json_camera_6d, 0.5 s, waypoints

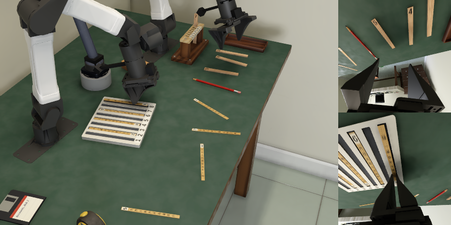R -108 -38 1360, 25 81 54, 19 -58 79, 8. L 203 -238 1486, 32 88 36, 81 -45 37, 75. Camera 1626, 1 -79 -61
{"right": {"position": [-0.108, -0.038, 1.360], "rotation": [-0.949, 0.096, 0.300, 0.191, -0.583, 0.790], "gripper": 0.008}, "left": {"position": [0.203, -0.238, 1.486], "rotation": [-0.486, -0.168, 0.858, 0.812, -0.450, 0.372], "gripper": 0.075}}

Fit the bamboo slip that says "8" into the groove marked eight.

{"right": {"position": [-0.107, -0.036, 1.362], "rotation": [-0.950, 0.094, 0.298, 0.191, -0.581, 0.792], "gripper": 0.023}, "left": {"position": [0.203, -0.238, 1.486], "rotation": [-0.486, -0.168, 0.857, 0.812, -0.450, 0.372], "gripper": 0.075}}
